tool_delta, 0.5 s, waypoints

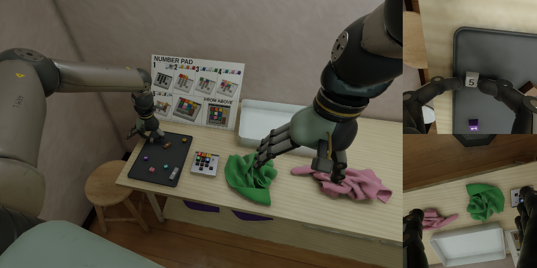R 193 326 212, 0 100 0, -93 0 35, 126, tips 0 -75 145, 23 74 147, 0 74 147, -23 74 147. L -223 644 555, -5 100 1, 98 5 -20, 19, tips 0 20 129, 23 -102 129, 0 -17 131, -23 -103 129. Base. Camera 1456, 0 74 68, 100 0 0

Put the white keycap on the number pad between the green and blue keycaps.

R500500500 L500500500500500500490t500497500i500500500m500505499r500500501 B500500500
